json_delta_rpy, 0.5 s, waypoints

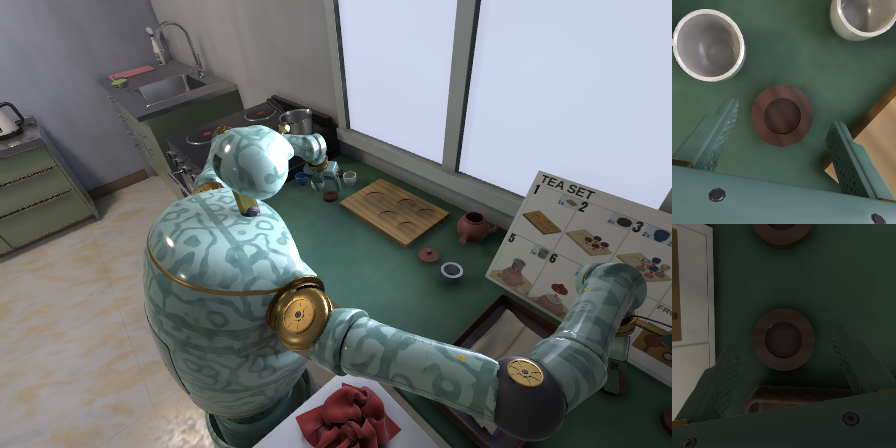R 570 -583 834, 9 -33 -94, -96 -27 1, 73. L 551 337 835, 29 18 -94, 54 -84 0, 73. Base. Camera 13 -567 1519, 40 66 -64, 80 -59 -12

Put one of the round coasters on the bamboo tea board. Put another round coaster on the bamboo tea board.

{"right": {"position": {"x": 3.3, "y": -5.9, "z": -35.1}, "rotation": {"roll": -0.5, "pitch": -0.5, "yaw": -0.5}}, "left": {"position": {"x": 3.7, "y": 2.1, "z": -35.5}, "rotation": {"roll": -0.5, "pitch": 0.0, "yaw": 0.5}}}
